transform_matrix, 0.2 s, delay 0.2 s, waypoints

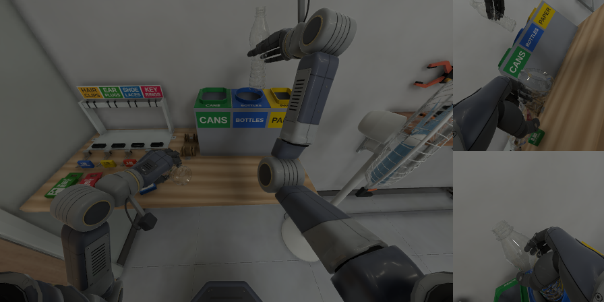R 678 -93 1208, 57 72 -39, 81 -57 13, 42, tips 15 16 124, 21 72 125, 4 74 125, -12 75 121, -28 70 109. L 439 179 915, 58 0 -82, -67 57 -47, 37, tips 15 -21 124, 21 -70 125, 4 -75 126, -12 -74 121, -28 -90 109. Base. Head 0 42. Camera 117 1 1292, 74 0 -67, 0 -100 0
right matrix: 0.134 0.810 0.571 0.678 0.393 -0.572 0.720 -0.093 0.910 0.128 -0.395 1.208; gripper: 0.042; thumb: 0.015 0.016 0.124; index: 0.021 0.072 0.125; middle: 0.004 0.074 0.125; ring: -0.012 0.075 0.121; little: -0.028 0.070 0.109
left matrix: -0.468 -0.670 0.576 0.439 -0.818 0.575 0.003 0.179 -0.333 -0.470 -0.817 0.915; gripper: 0.037; thumb: 0.015 -0.021 0.124; index: 0.021 -0.070 0.125; middle: 0.004 -0.075 0.126; ring: -0.012 -0.074 0.121; little: -0.028 -0.090 0.109
base: 0.000 0.000 0.000
head: 0.000 0.734

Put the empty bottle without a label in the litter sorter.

right matrix: 0.164 0.788 0.594 0.743 0.296 -0.614 0.732 -0.082 0.941 0.056 -0.334 1.205; gripper: 0.028; thumb: 0.014 0.029 0.122; index: 0.022 0.065 0.123; middle: 0.004 0.069 0.124; ring: -0.012 0.071 0.121; little: -0.028 0.071 0.109
left matrix: -0.468 -0.669 0.578 0.439 -0.818 0.576 0.005 0.179 -0.336 -0.470 -0.816 0.915; gripper: 0.022; thumb: 0.015 -0.027 0.123; index: 0.021 -0.066 0.124; middle: 0.004 -0.069 0.124; ring: -0.013 -0.074 0.122; little: -0.027 -0.090 0.109
head: -0.015 0.719
